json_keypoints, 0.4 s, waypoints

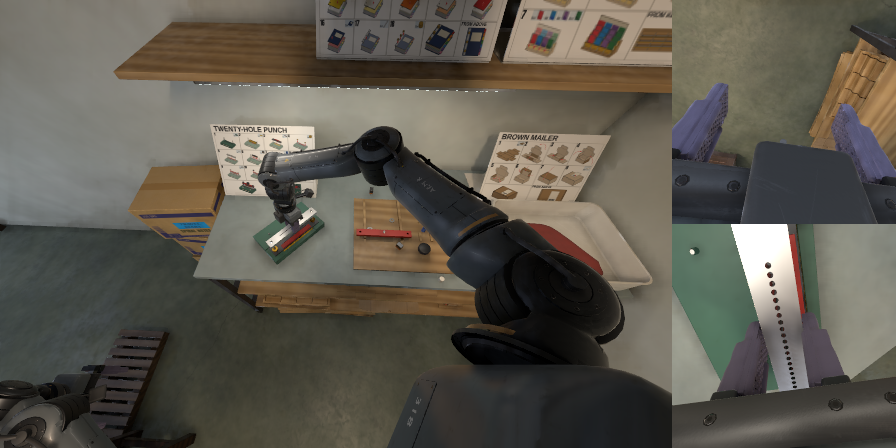R 586 -325 99, 0 0 -100, -98 18 0, 32. L 604 303 151, 0 0 -100, 58 -82 0, 94. Base. Camera 200 -57 813, 30 -44 -85, -82 -57 0
{"right": {"points": [585.6, -325.3, 219.3, 611.7, -329.5, 99.4, 560.6, -320.3, 99.2]}, "left": {"points": [603.5, 302.9, 271.0, 636.4, 256.6, 150.9, 570.7, 349.8, 151.1]}, "base": [0.0, 0.0, 0.000]}

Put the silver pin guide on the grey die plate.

{"right": {"points": [586.3, -324.7, 215.6, 596.0, -326.8, 95.5, 576.0, -323.0, 95.6]}, "left": {"points": [603.1, 302.5, 270.7, 635.9, 256.3, 150.5, 570.4, 349.7, 150.9]}, "base": [-0.3, 0.6, 0.000]}
